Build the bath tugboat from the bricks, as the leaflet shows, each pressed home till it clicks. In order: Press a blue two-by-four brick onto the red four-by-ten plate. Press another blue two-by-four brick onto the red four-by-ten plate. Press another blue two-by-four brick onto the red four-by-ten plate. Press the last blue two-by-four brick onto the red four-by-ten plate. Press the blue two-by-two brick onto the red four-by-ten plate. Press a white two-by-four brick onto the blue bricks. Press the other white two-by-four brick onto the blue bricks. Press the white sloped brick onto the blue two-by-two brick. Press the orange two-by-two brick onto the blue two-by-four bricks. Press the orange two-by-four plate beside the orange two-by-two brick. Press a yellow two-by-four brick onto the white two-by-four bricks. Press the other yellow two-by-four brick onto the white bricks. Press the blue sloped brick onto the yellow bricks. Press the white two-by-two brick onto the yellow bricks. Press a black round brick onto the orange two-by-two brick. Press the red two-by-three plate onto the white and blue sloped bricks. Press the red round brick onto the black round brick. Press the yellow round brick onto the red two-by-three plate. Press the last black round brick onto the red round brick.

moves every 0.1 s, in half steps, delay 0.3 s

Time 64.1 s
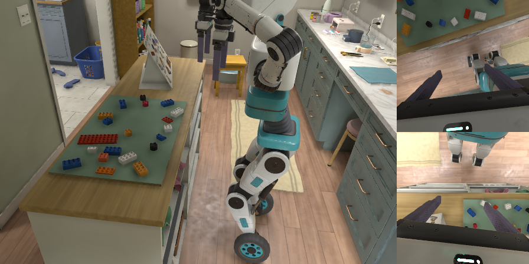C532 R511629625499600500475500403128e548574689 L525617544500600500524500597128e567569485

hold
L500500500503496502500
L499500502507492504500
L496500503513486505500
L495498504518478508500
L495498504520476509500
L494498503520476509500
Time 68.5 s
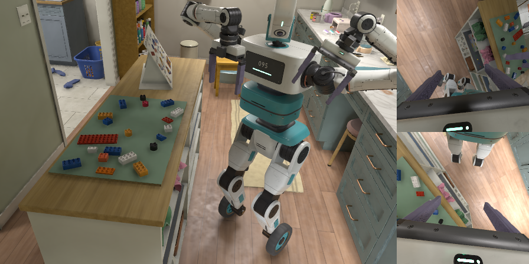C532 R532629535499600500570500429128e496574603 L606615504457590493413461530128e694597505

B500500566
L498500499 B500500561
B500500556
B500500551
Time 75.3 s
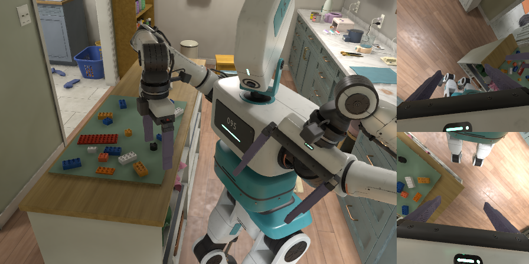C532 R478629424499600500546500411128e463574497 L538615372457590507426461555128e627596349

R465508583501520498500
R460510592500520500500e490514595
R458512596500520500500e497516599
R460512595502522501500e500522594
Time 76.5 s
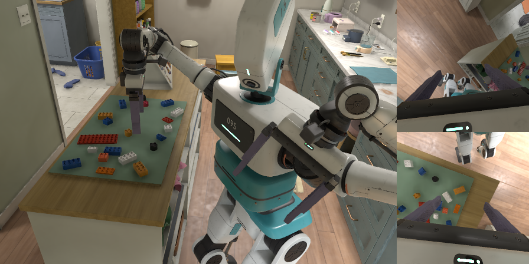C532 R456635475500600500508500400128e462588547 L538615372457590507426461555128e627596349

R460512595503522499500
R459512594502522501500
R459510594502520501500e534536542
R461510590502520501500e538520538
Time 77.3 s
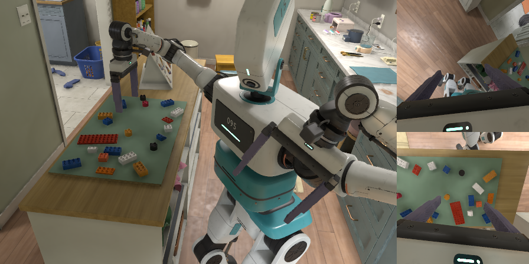C532 R439640516500600499476499403128e477606572 L538615373457590507426461555128e627596349

R482504536502508501500e510500506
R489502519
hold
R500500500502500501500
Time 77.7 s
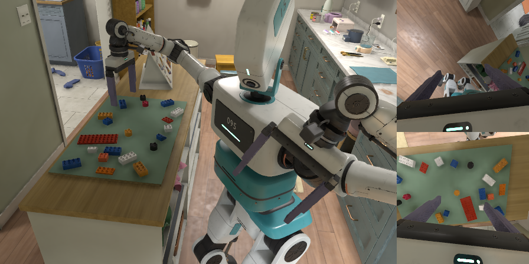C532 R432642532501600499465499406128e482608577 L538615373457590507426461555128e627596349

hold
hold
hold
R497514489500514500460
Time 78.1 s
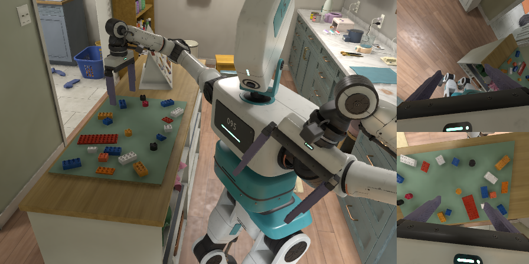C532 R431642534500600500464500407128e483608577 L538615372457590507426461555128e627596349

R493530475500530500460
R490544465500542500460e488504493
R487552458500550500500e484504491
R485556457500554500500e482500487
R484556454499554502470e482502487
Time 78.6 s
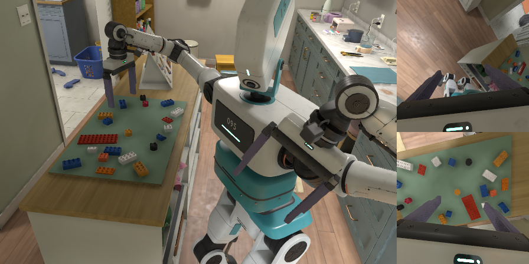C532 R431644532500600500457500410128e482607577 L538615373457590507426461555128e627596349

R484556454499554502500e480504486
R486556455499554502500e478500483
R486556455499554502500e477496480
R486554455497554501500e475502479
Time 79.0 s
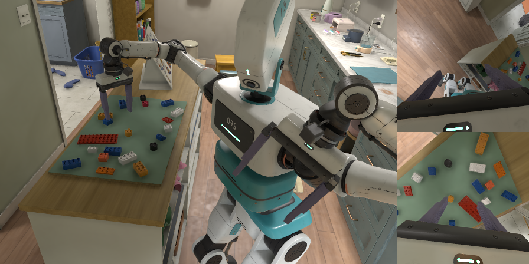C532 R427657522500600501423501436088e478607574 L538615372457590507426461555128e627596349

R487554458497552501500e473504475
R488552464500546500500e476500477
R491540475500534500500
R495528484499522502500
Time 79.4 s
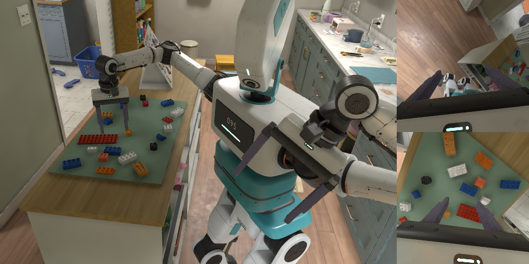C532 R424670512500600500404500473081e472607569 L538615372457590507426461555128e627596349

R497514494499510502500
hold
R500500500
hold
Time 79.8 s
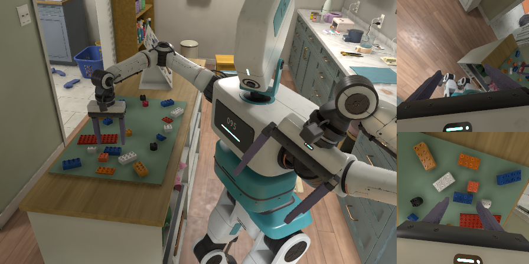C532 R422679506500600501400500500081e468607565 L538615372457590507426461555128e627596349

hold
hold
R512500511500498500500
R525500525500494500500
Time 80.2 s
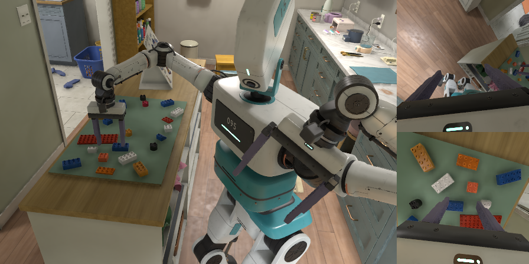C532 R422680505500600500400500501081e468607565 L538615372457590507426461555128e627596349

R534502537500490500500
R536504543500490500500
R529504535500492500500
R520504522
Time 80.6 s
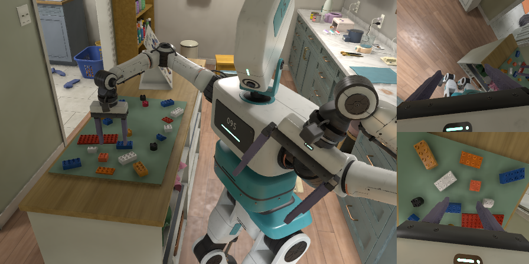C532 R424680507500600500400500500081e471609568 L538615372457590507426461555128e627596349

R510502510501498498500
hold
R500500500
hold
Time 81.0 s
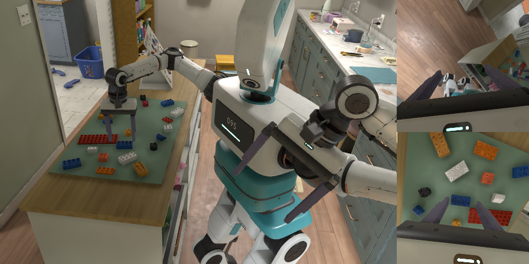C532 R431681515499600500400499493081e478615575 L538615373457590507426461555128e627596349

R502504501500500500497
R503520504
R503534504
R502532501
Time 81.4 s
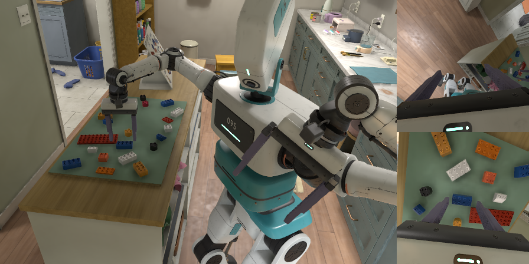C532 R432681516500600500400500492081e478615575 L538615372457590507426461555128e627596349

R502522501
R502512501
hold
hold
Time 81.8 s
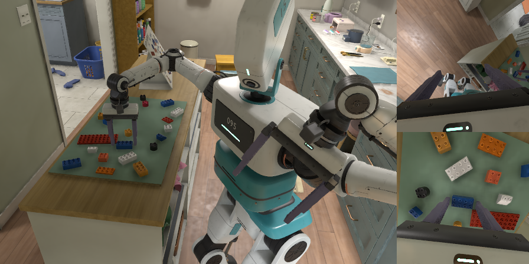C532 R432687516500600500400500492078e479616575 L538615373457590507426461555128e627596349

R500500500500500500474
hold
hold
hold
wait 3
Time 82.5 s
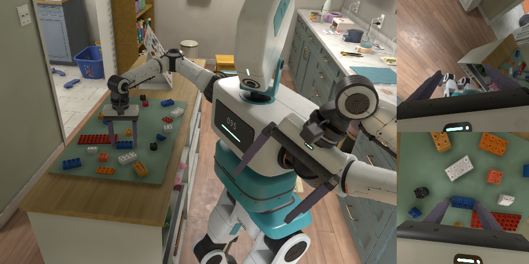C532 R432688516500600500400500492078e479616575 L538615372457590507426461555128e627596349

hold
R498480499
R490460501
R460452505
R428456510500498500500
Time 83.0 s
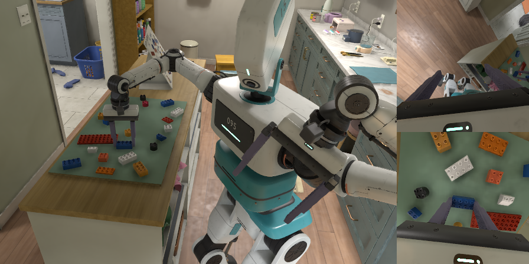C532 R432688516500600500400500492062e479616575 L538615372457590507426461555128e627596349

R407472514
R399490517500498500500
R395500515
R398506514501498503500
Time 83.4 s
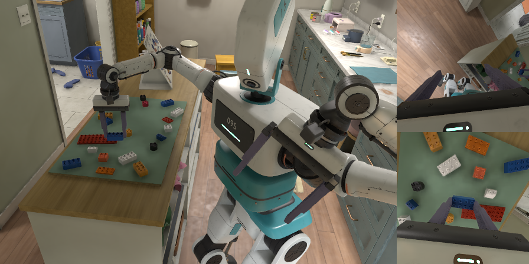C532 R421678518500600500400500492062e475613572 L538615372457590507426461555128e627596349

R412514515
R430522511501498503500
R454526509
R476524505501498503500
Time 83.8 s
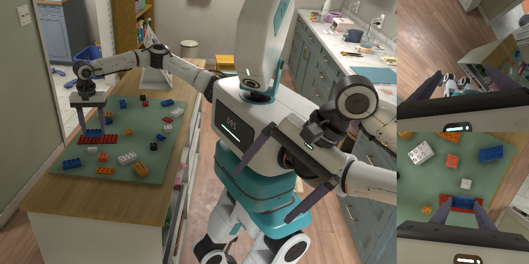C532 R399678521501600500400501490062e464608561 L538615372457590507426461555128e627596349

R490514501
R497506501
hold
hold
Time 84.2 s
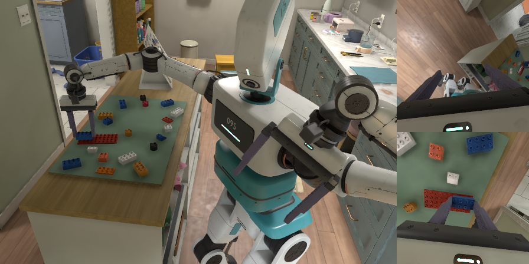C532 R390682523500600500401500489062e459608553 L538615372457590507426461555128e627596349

R503502499
R504504497
R503508499
R502510501
R500508500
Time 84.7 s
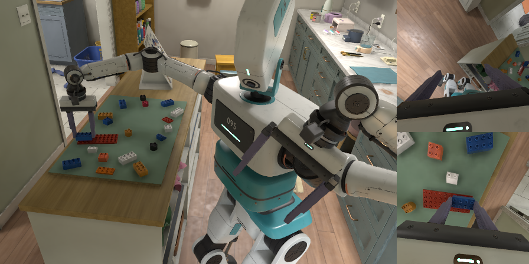C532 R390683523500600500401500489062e459609553 L538615372457590507426461555128e627596349

R500508500
R500514500
R500522500
R500530500
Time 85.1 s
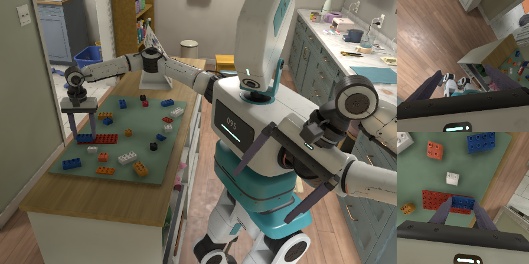C532 R391685523500600500401500489062e459609553 L538615372457590507426461555128e627596349

R500536500
hold
R502532501
hold
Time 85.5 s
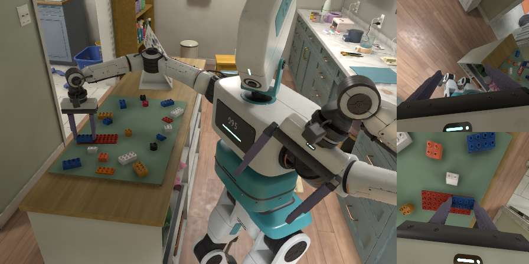C532 R391686522499600500401499489062e459610553 L539615372457590507426461555128e627596349

hold
R500516500
R500504500498500499511e502490501
R500500500e500492500
hold
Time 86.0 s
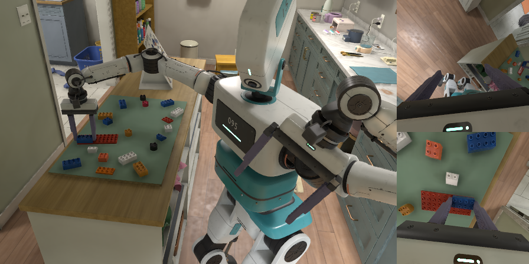C532 R391686522499600500401499489062e458610553 L539615372457590507426461555128e627596349

hold
R502500501500500500500
hold
R500496500
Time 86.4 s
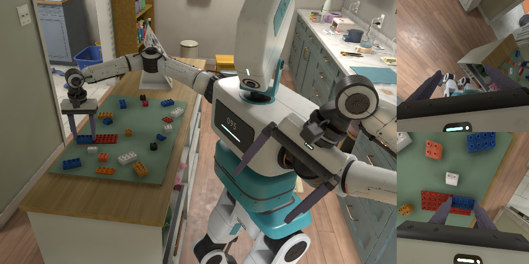C532 R391686522500600500401500489070e459609553 L538615372457590507426461555128e627596349

R500480500
R498462495500498500508
R500454472500496500500
R498456446500492500500
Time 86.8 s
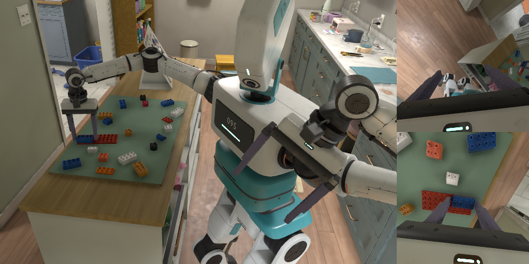C532 R391686523500600500401500489073e459609553 L538615372457590507426461555128e627596349

R498476421501484498500
R497498404501478498500
R498510398500476500500
R498512402500478500500
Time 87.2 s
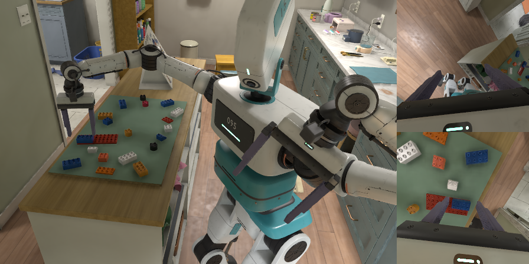C532 R390676514499600500401499484081e458606551 L538615373457590507426461555128e627596349

R498512414500480500500
R499512428499484502500
R498512451499490502500e492498466
R498514471500494500500
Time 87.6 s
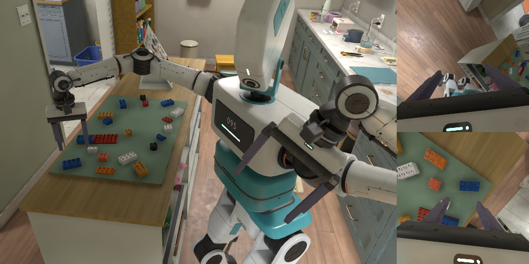C532 R390678493500600501406501467081e452605537 L538615372457590507426461555128e627596349

R498508487
R500504496
hold
hold
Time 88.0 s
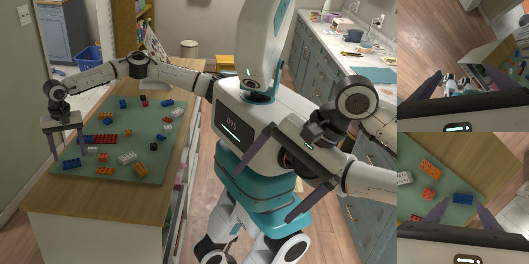C532 R390681483500600501408500460081e449605528 L538615372457590507426461555128e627596349

R501518503500500500497
R501536503
R501536503
R500524500
R500512500
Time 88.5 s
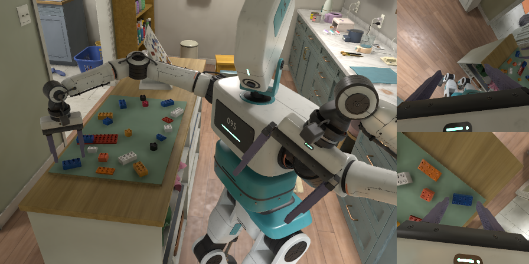C532 R390682483500600500408500460081e449606528 L538615372457590507426461555128e627596349

hold
R500500500
R500500500500500500474
hold
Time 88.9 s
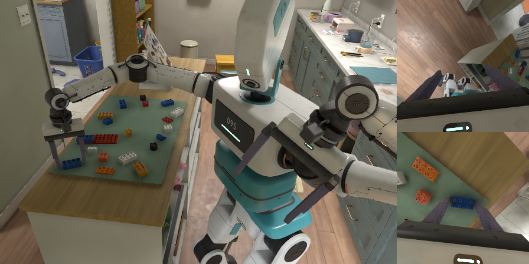C532 R390688483500600501408500460078e448609528 L538615372457590507426461555128e627596349

R500500500
hold
hold
hold
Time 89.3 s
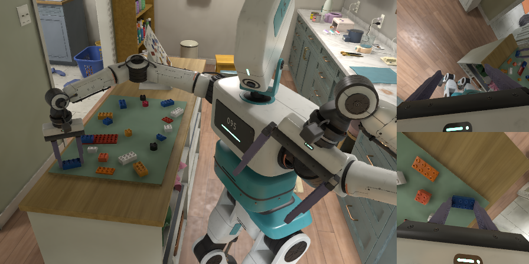C532 R390688483500600501408500460062e448609528 L538615372457590507426461555128e627596349

R500482500
R500464504
R501458531500504500500
R501462560500508500500
R500474582498514499500
R500484594498516499500
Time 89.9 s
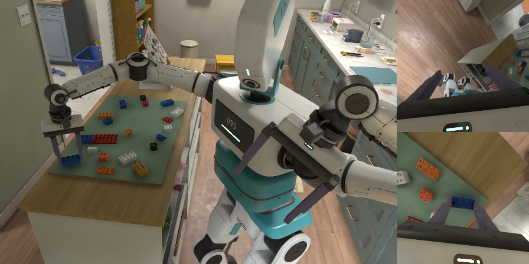C532 R390683484500600501408500461062e449607528 L538615372457590507426461555128e627596349

R501488597500518500500
R501490597502518501500
R499490596503518499500e524496543
R500494590501516498500
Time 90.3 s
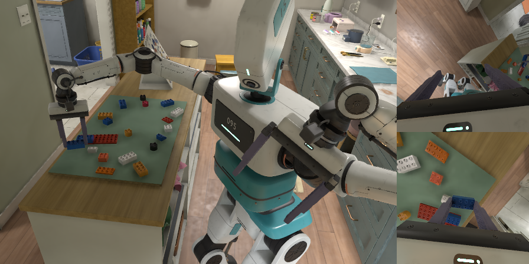C532 R390678503500600499404500471062e453605541 L538615373457590507426461555128e627596349

R498502577500514500500
R499512564500512500500
R501518539500508500500
R500520521502504501500
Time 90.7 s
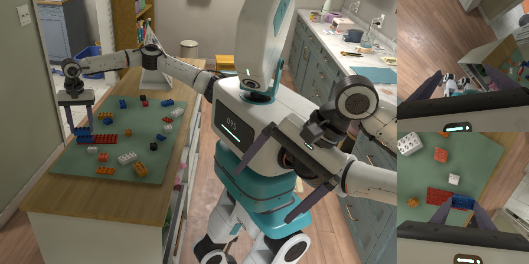C532 R390676523500600500401500484062e458606552 L538615372457590507426461555128e627596349

R499512506
hold
R500500500
R500500500
